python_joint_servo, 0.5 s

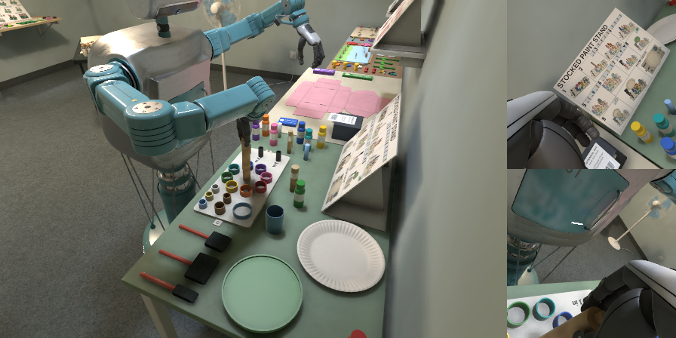R joints 102 30 -92 102 124 -71 -66, 394 -42 938, 1 0 -100, -67 74 0, 21, tips 15 30 123, 21 65 125, 4 66 125. L joints 114 88 -77 117 94 -77 14, 448 384 1072, 0 0 -100, -96 29 0, 43, tips 15 -18 124, 21 -76 126, 4 -77 125. Torso joints 238. Base. Camera 777 -722 1419, -37 70 -61, 89 45 -1
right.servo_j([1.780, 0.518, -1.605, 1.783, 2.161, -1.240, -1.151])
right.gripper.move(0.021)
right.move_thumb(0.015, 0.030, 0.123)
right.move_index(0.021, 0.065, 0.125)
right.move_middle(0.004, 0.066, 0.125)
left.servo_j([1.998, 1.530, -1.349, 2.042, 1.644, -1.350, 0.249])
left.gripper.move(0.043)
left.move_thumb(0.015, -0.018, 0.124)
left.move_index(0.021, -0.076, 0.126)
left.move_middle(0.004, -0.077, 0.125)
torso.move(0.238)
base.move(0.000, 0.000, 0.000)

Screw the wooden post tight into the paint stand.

right.servo_j([2.015, 0.709, -1.868, 2.212, 1.553, -0.706, 0.142])
right.gripper.move(0.005)
right.move_thumb(0.017, 0.046, 0.119)
right.move_index(0.020, 0.053, 0.122)
right.move_middle(0.005, 0.060, 0.123)
left.servo_j([1.998, 1.529, -1.349, 2.041, 1.643, -1.350, 0.251])
